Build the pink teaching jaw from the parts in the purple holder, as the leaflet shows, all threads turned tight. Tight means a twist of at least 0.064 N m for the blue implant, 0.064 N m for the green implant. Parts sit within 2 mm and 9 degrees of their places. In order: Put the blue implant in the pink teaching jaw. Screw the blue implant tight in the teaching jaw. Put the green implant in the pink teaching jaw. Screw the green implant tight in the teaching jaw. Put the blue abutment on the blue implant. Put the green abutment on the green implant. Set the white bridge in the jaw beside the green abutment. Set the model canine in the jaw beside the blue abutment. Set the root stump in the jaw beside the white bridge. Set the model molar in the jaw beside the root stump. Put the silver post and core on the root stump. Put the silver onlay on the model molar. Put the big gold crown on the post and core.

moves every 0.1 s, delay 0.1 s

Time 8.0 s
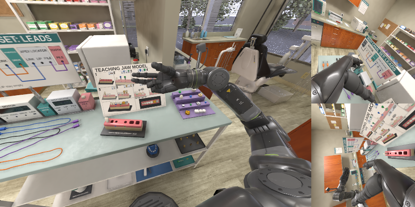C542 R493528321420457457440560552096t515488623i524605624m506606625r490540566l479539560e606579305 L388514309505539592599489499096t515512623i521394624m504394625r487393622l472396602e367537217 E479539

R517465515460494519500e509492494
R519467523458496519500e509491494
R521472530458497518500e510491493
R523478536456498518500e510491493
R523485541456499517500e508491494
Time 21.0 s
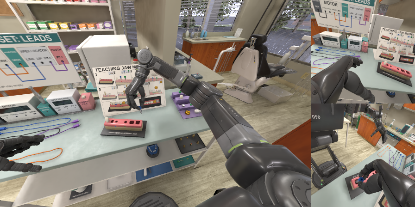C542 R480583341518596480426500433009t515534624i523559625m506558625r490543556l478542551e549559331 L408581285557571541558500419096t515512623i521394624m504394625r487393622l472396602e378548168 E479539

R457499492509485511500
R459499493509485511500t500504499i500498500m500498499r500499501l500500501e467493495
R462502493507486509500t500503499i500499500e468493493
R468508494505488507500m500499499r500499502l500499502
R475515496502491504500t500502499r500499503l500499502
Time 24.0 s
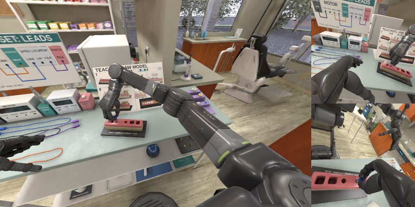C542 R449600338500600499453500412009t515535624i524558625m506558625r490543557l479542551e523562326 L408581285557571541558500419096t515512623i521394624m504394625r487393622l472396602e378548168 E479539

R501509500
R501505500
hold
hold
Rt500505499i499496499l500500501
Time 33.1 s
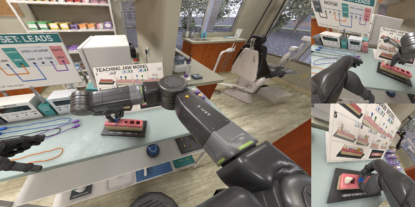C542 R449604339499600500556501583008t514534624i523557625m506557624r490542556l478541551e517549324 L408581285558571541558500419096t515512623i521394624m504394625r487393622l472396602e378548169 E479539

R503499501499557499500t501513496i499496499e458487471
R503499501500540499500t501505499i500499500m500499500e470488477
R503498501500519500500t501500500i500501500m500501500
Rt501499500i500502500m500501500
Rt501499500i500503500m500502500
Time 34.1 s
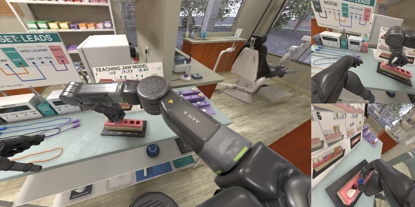C542 R450603339500600501594500533017t514529624i523561625m506561624r490542556l478541551e501545314 L408581285558571541558500419096t515512623i521394624m504394625r487393622l472396602e378548168 E479539

R502500500499460500500
R502500500500446500500e534496523
R501499500500442500500t500501500e539498523
R501499499500442500500
R501499499500442500500t499502500e545499520
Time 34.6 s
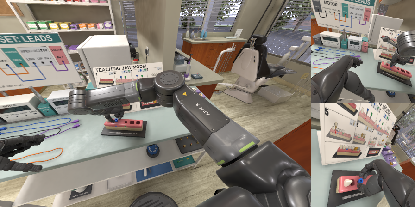C542 R450604339500600500548500588018t516529624i523561625m506561624r490542556l478541551e513544322 L408581285558571541558500419096t515512623i521394624m504394625r487393622l472396602e378548168 E479539

R501499500500443500500
R501499500500443501500t499501500
R501499500499443501500
R501499500499442501500e547501509
R501499501500444500500i500502500m500501500r500498502l500499502
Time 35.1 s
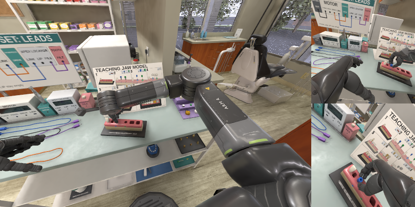C542 R449604338501600500456501590016t514530624i523561625m506561624r490542556l478541551e536544330 L408581285557571541558500419096t515512623i521394624m504394625r487393622l472396602e378548168 E479539

R501499501500447501500t500499500r500498503l501498502
R501499500499451501500
R501499501499455501500m500501501l501499502
R500499501499458501500i500501501m500502501r500500502
R500499502499459501500
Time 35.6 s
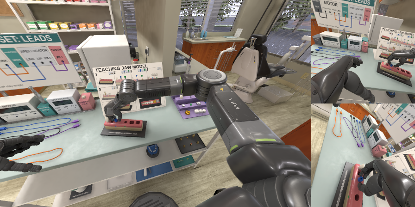C542 R449604338501600500404501527019t514530624i523563625m506563624r490540559l479539553e551546332 L408581285557571541558500419096t515512623i521394624m504394625r487393622l472396602e378548168 E479539

R500499501499457501500m500501500r500500502l500500502
R501499500500456501500r500500502l500499502e483534498
R501500500500452501500t501500501
R501501498500446500500r500500502l500500502
R500500499500443500500m500504501r500500502l500500502
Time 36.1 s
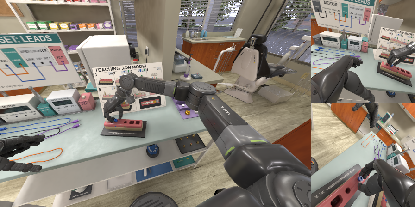C542 R449604339500600500411500455020t515529624i523564626m506563624r491540562l479538556e545559331 L408581285557571541558500419096t515512623i521394624m504394625r487393622l472396602e377548168 E479539

R500499499500446500500m500501501
R501499499500463500500r500500502l500500502
R502499500500483500500r500500502
hold
hold
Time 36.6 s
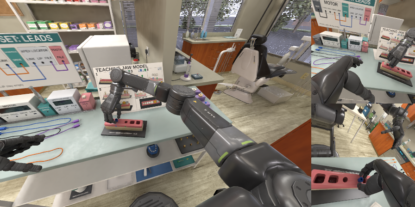C542 R450604338499600499453499412020t515529625i523564626m506564625r491540565l478539559e526560327 L408581285558571541558500419096t515512623i521394624m504394625r487393622l472396602e378548168 E479539

hold
Rt500506500i500494500m500495500
hold
Rm500495500
Rt500505498i500497498m500498498
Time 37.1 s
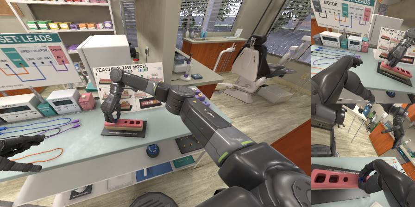C542 R449604338500600499453499412012t515534625i524560626m506561626r491540565l478539559e525560327 L408581285558571541558500419096t515512623i521394624m504394625r487393622l472396602e378548168 E479539

R502499500501511500500t501506497r500500497l501501498
R502500501501532499500t501506498i500496499m500497499e536500511
R502499501500549500500t501508498i499494499m500495499l501500497
R502499500500556501500t501513497i498491498m500492498r500500497l500500498
R501499500500554501500t502518494i497487496m499489496l500500498
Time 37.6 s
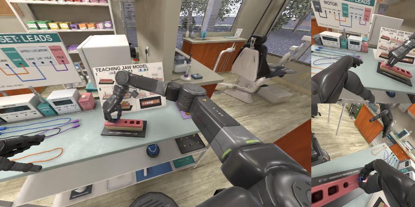C542 R450604339501600500420501440009t515537624i525560626m506560625r491540563l479539557e536560330 L408581285558571541558500419096t515512623i521394624m504394625r487393622l472396602e378548168 E479539

R501499500500551501500t502515495i498490497m499491496r499500497l500500498e534484504
R500499501500548501500t502510496i498493497m500494497r499500497l501501498
R501499501500545501500t502506498i499495498m500497498l501501498
R501499501500544501500t502504499i499496499m500498499r500501498l500501498e504489501
R501499502500544501500
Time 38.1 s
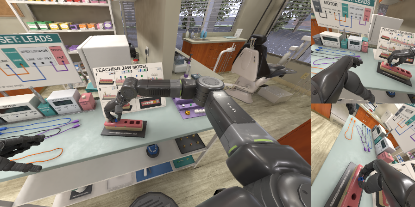C542 R449604338500600500401500517008t515536624i524559625m506559625r490540559l479540553e551553332 L408581285558571541558500419096t515512623i521394624m504394625r487393622l472396602e378548168 E479539

R500499502500548500500r500502500
R500499502500551500500m500499500l500500501
R500500502500555500500t500504499i498496498r500501501
R501500502500557500500t500503499i499497499m501501501r500499502l500500502e457497494
R501500502500559500500t501503499i499498499m501500500r500499503l501499502
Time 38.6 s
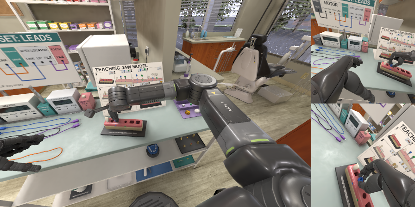C542 R449604338500600499445500584009t515534625i524558626m506558625r490542559l478541553e544551332 L408581285557571541558500419096t515512623i521394624m504394625r487393622l472396602e378548168 E479539

R501500502501559499500l501499502
R501500501500558499500i499499500r500500502l501499502e447503484
R501500500500559499500t502506499r500500502e446491480
R501500501500559499500t503508498r500500501e450491478
R501500501500559499500t502508498i500498499e453498476
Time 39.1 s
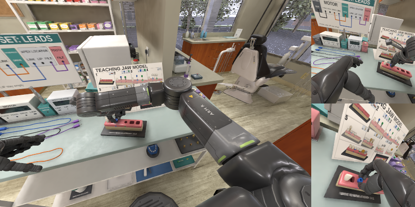C542 R449604339499600500539500592011t513532625i523558626m507558625r490541562l479539556e521551326 L408581285557571541558500419096t515512623i521394624m504394625r487393622l472396602e378548168 E479539

R501501501499559500500t502507498r500500499l500501499e455495474
R501500501499556500500e457485471
R501499502500539500500t503504499i500501500m500501500r500499500l500500501
R501499502500519500500t503500499i500504500m500504500r500500502
R502500501t503497500i500507500m500506500l500500503
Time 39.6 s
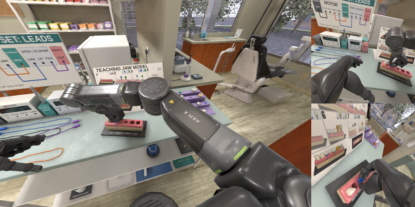C542 R450604339500600501594500535011t512532624i524558625m507558625r490541562l479540556e502547315 L408581285558571541558500419096t515512623i521394624m504394625r487393622l472396602e378548169 E479539

Rt503497500r500500502l500500502
Rt503498500r500500502l500500502
R501500499499498500500t503500500
R501500499499481500500r500500502
R501500500500461500500t501501500e524494517
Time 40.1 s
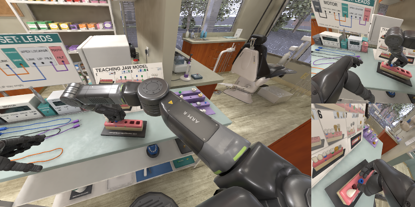C542 R450605339500600500594500535021t516528624i524564625m507564625r490541565l478539559e501547314 L408581285557571541558500419096t515512623i521394624m504394625r487393622l472396602e378548168 E479539

R501500500500448501500t499501500e533496523
R501499500500445501500e537499523
R501499500500445500500
R501499499500445500500
R502499499500445500500e545499518
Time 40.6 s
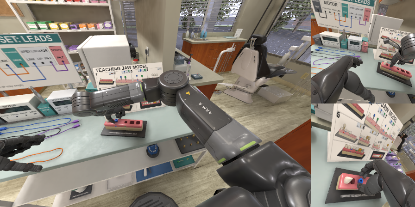C542 R449605339500600500535500594021t515529625i524564625m507564625r490541566l479540559e517545323 L408581285557571541558500419096t515512623i521394624m504394625r487393622l472396602e378548168 E479539

R502499500499444500500
R501499500499444500500
R501500500500445501500e545500509
R501500500500445501500
R501500501500446501500
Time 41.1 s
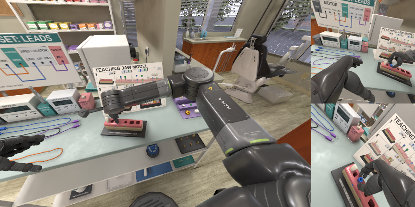C542 R449605338501600500446500584020t515529625i524564625m507564625r490541566l479540559e539545330 L408581285557571541558500419096t515512623i521394624m504394625r487393622l472396602e378549168 E479539

R501500501499462501500
hold
hold
hold
hold
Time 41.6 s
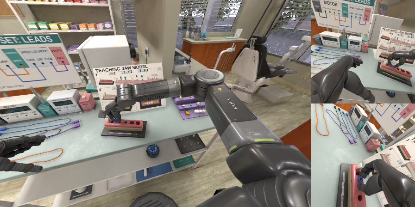C542 R449605339500600500416500554020t515529625i524564625m507564625r490541566l479540559e549546332 L408582285558571541558500419096t515512623i521394624m504394625r487393622l472396602e378548168 E479539

R500499499500500500500
R500500497t500503500i500498500m500498500
Rt500506500i500496500m500496500
Rm500496500
Rt500504500i500496500m500496500
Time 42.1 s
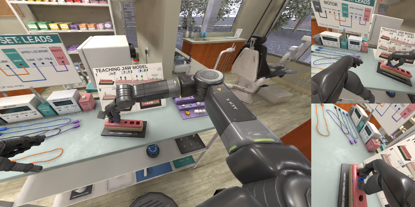C542 R449605338500600500416500554014t515533625i524562625m507562625r490541566l479540559e548546332 L408582285557571541558500419096t515512623i521394624m504394625r487393622l472396602e378548168 E479539

Rt500503499i499500500m499500500
Rt501510496i499497498m499497498r500500498l500500499
R500499500500503500500t502517494i499494498m499494497r500500497l501500497
R500499500500520500500i499493498m500493497
R500499500500538500500t502521492i499491497m500491496r500500497e476495498
R500499501500551500500r500500497l500500498
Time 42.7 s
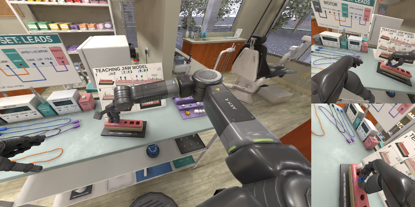C542 R449605338500600500425501567009t515536624i523560625m506559624r490541563l479540557e547546332 L408582285557571541558500419096t515512623i521394624m504394625r487393622l472396602e377548168 E479539

R500499501500555500500i498490496m500491496l500500498e457496493
R500498501501556500500t502519493i498491497r500500497l500500498
R501499501501557500500t502518493i498492497m499492497r500500497l500501498e449501486
R501499501501557500500m499493497l500501498
R501499501500557500500t502517494i499493498r500501497l500501498
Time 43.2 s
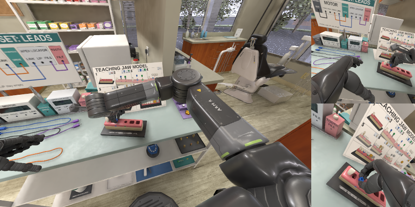C542 R449605338500600500506501600008t515536624i523559624m506558624r490540559l479540554e528545328 L408581285557571541558500419096t515512623i521394624m504394625r487393622l472396602e378548168 E479539

R502499501500556500500t502516494m500494498l500501498
R502499501500557499500i499494498e458512477
R502499500500557499500t501515495m500495498r499501499l500501499e458499474
R502499500500554499500t500512496i499495498m500496498e461489472
R502498500500536500500t500505499i500498500m500499500r500501500e473489480
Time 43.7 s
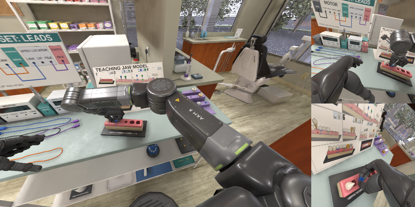C542 R449605338500600500584500554008t516536624i524559625m506558624r490542557l478542551e507549318 L408581285557571541558500419096t515512623i521394624m504394625r487393622l472396602e378548168 E479539

R502498500500517500500t499500500i500501500m500501500r501499500l500499500
Rt500499500i500501500m500501500
Rt500499500i500502500m500502500
Rt500499499i500503500m500503500
Rt500499499m500503500
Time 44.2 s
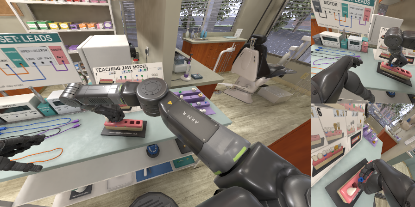C542 R449605338500600500595500532013t515532625i524561625m506560625r491541557l478541551e501547313 L408581285557571541558500419096t515512623i521394624m504394625r487393622l472396602e378548168 E479539

Rt500499499i500501500
R501499500500497500500
R502500500500481500500t500499500r500500501l500500501
R502500500500462500500t500498500i500501500m500501500r499500504e524494517
R502499500500449500500m500502500r499499504l501499505e534498523
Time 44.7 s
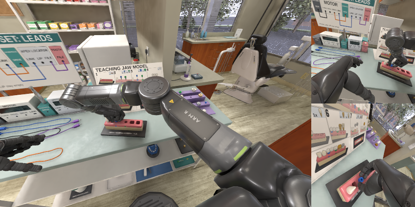C542 R449605338500600500588500547017t515531624i524562625m506562625r491541557l478541552e502546314 L408581285558571541558500419096t515512623i521394624m504394625r487393622l472396602e378548168 E479539

R501498500500445501500t500499501m500502501r499499506l501499504e539501524
R501499500500444501500
R501499499500445500500r500500504l501498503
R501499499500445500500i500501500l500499503
R501499499500445500500r500500502
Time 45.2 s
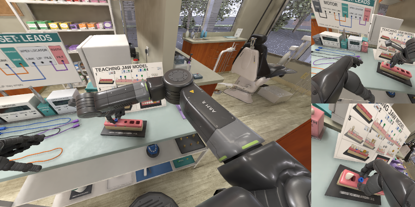C542 R449605338500600500516500599020t515530625i524563625m506564625r490540564l479539557e520544325 L408581285557571541558500419096t515512623i521394624m504394625r487393622l472396602e378548168 E479539

R501499500500445501500
R501499500500445501500l500500501
R501500500499444500500
R501499501499447500500e535502504
R501499501500463501500
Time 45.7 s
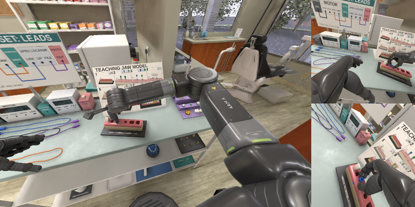C542 R449605337501600500431501572020t515530625i524564625m506564625r490540566l478539559e542545331 L408581285557571541558500419096t515512623i521394624m504394625r487393622l472396602e378548168 E479539

R501499502500483502500
hold
hold
hold
R501499500t500506500i500496501m500495500
hold
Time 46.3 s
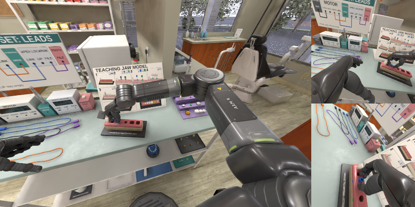C542 R449605338500600500416500554020t515530625i524564625m506564625r490540566l478539559e548545332 L408582285558571541558500419096t515512623i521394624m504394625r487393622l472396602e378548168 E479539

Ri500495500m500495500
Rt500503499i500499499m500499499r500501500
R501499500500509500500t501507497i499498498m500498498r500501499l501501499
R501500500500529500500t501509497i499497499m500497498r500500497l501501497
R500499500500546500500t501511496i499496499m500496498r500500497
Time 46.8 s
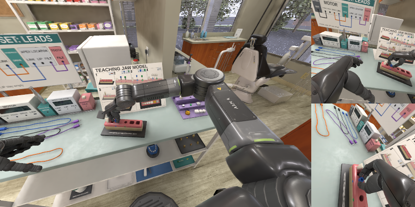C542 R449605338500600500418500557012t515534625i524560625m506560625r490540565l478539559e548545332 L408581285557571541558500419096t515512623i521394624m504394625r487393622l472396602e378548168 E479539

R500499500500554500500t501516495i499493498m500493497r500500497e458496494
R500499501500556500500t502519493i499492497m500491496r500500497l500500498
R501499501501556499500t503518493l500500498
R501499501500556499500m499491496r500500497l500501498e450504485
R501499501500556499500t504517494r500501497l501501498
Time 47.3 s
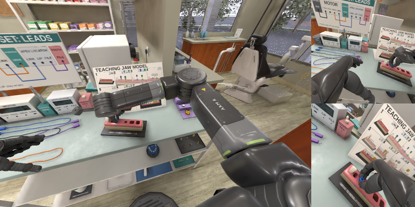C542 R449605338499600499488500599008t513536624i524558624m507559624r490540561l479540555e530545329 L408581285557571541558500419096t515512623i521394624m504394625r487393622l472396602e378548168 E479539

R502499501500556500500t504516495m499491497l500501498
R502499501500556500500m500492497r500501497l500501498
R502499501500556499500t504515494i498494498m500493497l500501498e459507476
R502499500500556499500t503514495i499495499m500495498r500501498e457491472
R502499500501546499500t501508497i499497499m500497499r500501500e466485474
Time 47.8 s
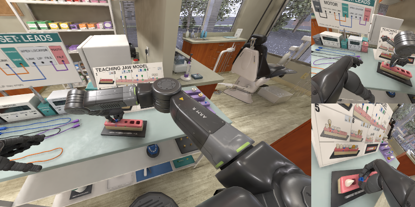C542 R449605338499600499573501569008t515536624i524558624m506558624r490541557l478541552e509550319 L408581285557571541558500419096t515512623i521394624m504394625r487393622l472396602e378548168 E479539

R502498500501527500500t499501500i500499500m500500501r500500501l500499501
Rt499499500i500500499m500501500
Rt500499500i500501500m500502500
Rt500499500i500502500m500503500
Rt500499500i500503500m500504500
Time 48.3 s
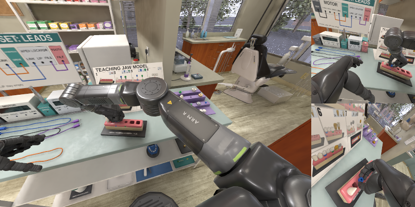C542 R449605338500600500595500532011t514533624i524559624m506559625r490541558l478541552e501546313 L408581285557571541558500419096t515512623i521394624m504394625r487393622l472396602e378548168 E479539

Rt500498500i500503500
Ri500501500
hold
Rt500498499i500501500m500501500r500498503l501499502
R502500500500491500500t501499500l501498503
R501500500500471500500i500502501r500499506l500499505e518498513
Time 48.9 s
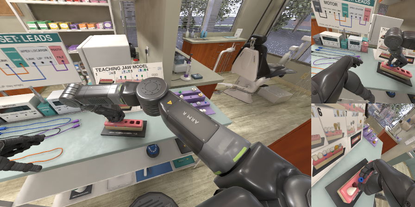C542 R449605338500600500594500533017t514530624i524562625m506563625r490541558l478540553e500546313 L408581285557571541558500419096t515512623i521394624m504394625r487393622l472396602e378548168 E479539

R502499500500454500500i500502501m500501501r500501504e529498521
R501499500499446500500r500501503e536498523
R501499500500444500500r500500502l500500502e538499522
R501499500500444501500r500500502
R501499499500444501500
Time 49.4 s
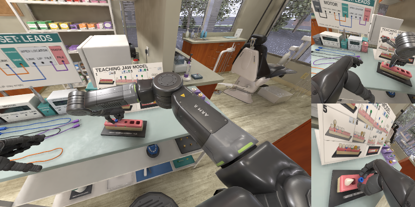C542 R449605338500600500552500586020t515530624i524564626m506564626r490540564l478539558e514545322 L408581285558571541558500419096t515512623i521394624m504394625r487393622l472396602e378548168 E479539

R501499500500445500500l501500501
R501499499500445500500
R501499500500445500500
R502500500499444500500
R502500500499444500500e540504506
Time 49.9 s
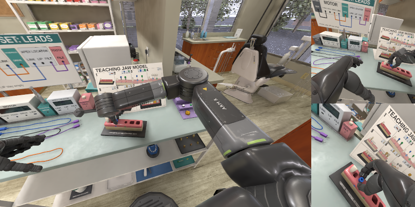C542 R449605338501600500462500592020t515530624i524564626m506564626r491540566l479539559e536544330 L408582285558571541558500419096t515512623i521394624m504394625r487393622l472396602e378548168 E479539

R501499501499455501500
R500499501500474502500
R500499501
hold
R501499501499500500500
